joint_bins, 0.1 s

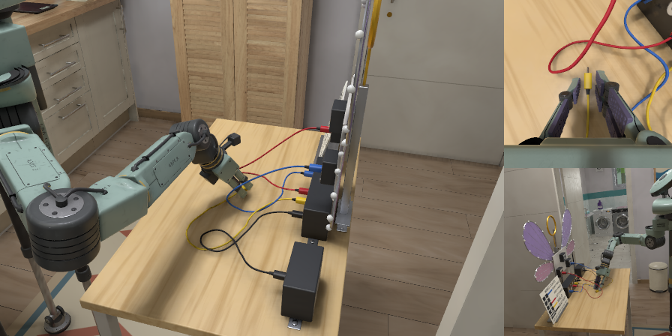R joints 32 88 -97 131 64 -56 -145, 571 334 28, 19 55 -82, 95 -33 0, 26. Torso joints 617. Base. Camera 1003 -451 675, -37 74 -55, 89 45 1

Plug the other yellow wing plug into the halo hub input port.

128 128 128 128 128 128 128 55 128 128 128 128
